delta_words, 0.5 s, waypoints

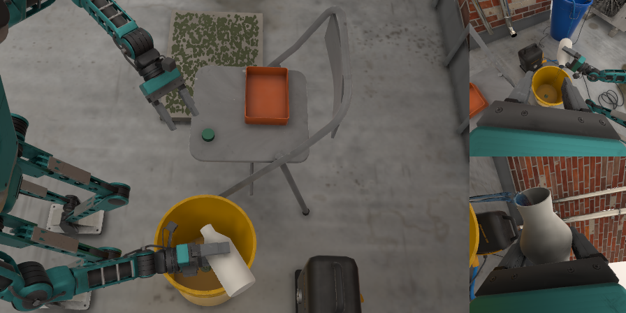R 0 1250 342, 99 0 14, 0 -100 2, 80. L -108 1038 623, 51 57 -64, -79 0 -62, 58. Camera 1807, 2 89 45, 100 -2 0

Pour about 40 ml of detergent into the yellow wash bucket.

R right 0 tipaway 0 close 10 L right 0 tipaway 0
